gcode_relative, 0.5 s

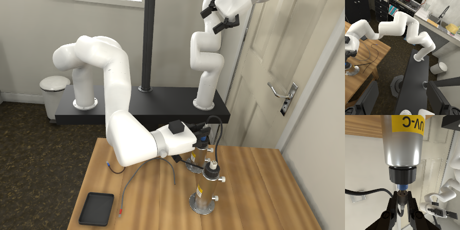R 613 127 174, -35 94 1, -94 -35 0, 18. L 302 191 434, 5 -77 -63, -91 -30 29, 89. Camera 1193 -111 668, -79 18 -59, 15 98 11

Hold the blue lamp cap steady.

T1 G91 G1 X-0.4 Y-1.0 Z-6.2 A-0.2 B-0.4 C0.0 S0.2
